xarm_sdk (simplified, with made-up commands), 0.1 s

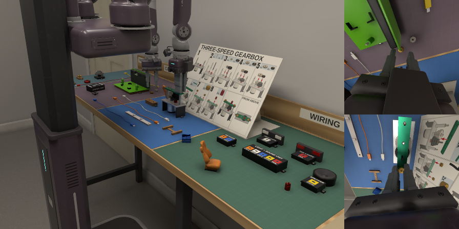R 313 -99 117, 0 0 -100, 97 24 0, 14. L 387 231 49, 1 0 -100, 87 -50 1, 29. Base. Camera -404 -1040 464, 55 76 -36, 81 -58 1
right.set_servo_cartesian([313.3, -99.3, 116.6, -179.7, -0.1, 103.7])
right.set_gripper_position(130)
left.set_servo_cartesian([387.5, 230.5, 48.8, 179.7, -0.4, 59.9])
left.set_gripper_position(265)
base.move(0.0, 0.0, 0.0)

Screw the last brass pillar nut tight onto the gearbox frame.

right.set_servo_cartesian([312.9, -99.7, 116.1, -179.7, 0.0, 98.2])
right.set_gripper_position(5)
left.set_servo_cartesian([387.4, 230.4, 48.8, 179.7, -0.4, 59.9])
base.move(0.1, -0.1, 0.0)
